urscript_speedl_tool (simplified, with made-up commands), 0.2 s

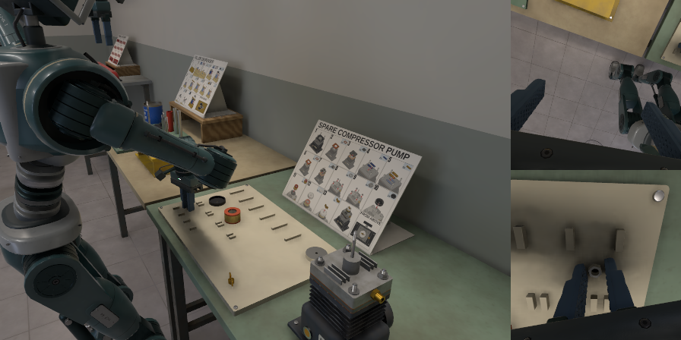R -222 593 1057, 0 100 -1, -72 0 69, 21. L -516 93 1309, 0 100 0, 60 0 -80, 110. Base. Camera 605, 0 40 92, 100 0 0

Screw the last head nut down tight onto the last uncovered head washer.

right: speedl(in_tool([0.001, 0.003, 0.002, 0.03, 0.01, 0.00]), a=5)
right: rq_move(255)
left: speedl(in_tool([0.000, 0.000, 0.000, 0.00, 0.00, 0.00]), a=5)
left: rq_move(0)
set_base([0.000, 0.000, 0.00])
